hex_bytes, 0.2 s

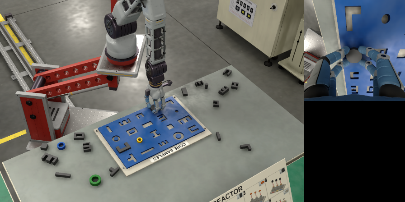R 35 1414 1434, 0 100 0, 54 0 -84, 20, tips 19 -18 146, 18 17 146, -18 18 146, -18 -19 146. Base. Camera 1443, 1 69 72, 100 -1 0

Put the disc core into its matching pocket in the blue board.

8017FA7FA800800800D5F8067AB81A7FA8758227FA8758227FA778827800800800
